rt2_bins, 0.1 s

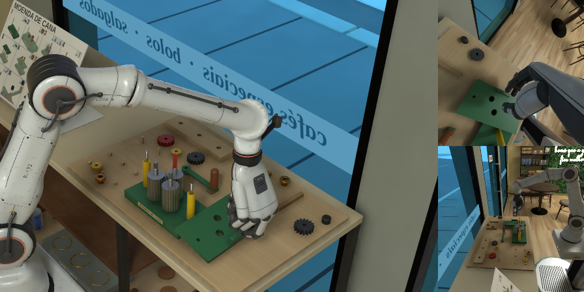R 554 -204 103, 0 52 -85, -3 -85 -52, 30, tips 22 41 177, 34 92 178, 9 92 178, -14 57 94, -30 56 85. Base. Camera -379 -1063 1176, 58 58 -57, 73 -68 5

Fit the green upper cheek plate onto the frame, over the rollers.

0 129 127 124 129 127 132 197 128 128 128 128 128 128 128 128 128 128 128 128 128 128 128 128 128 128
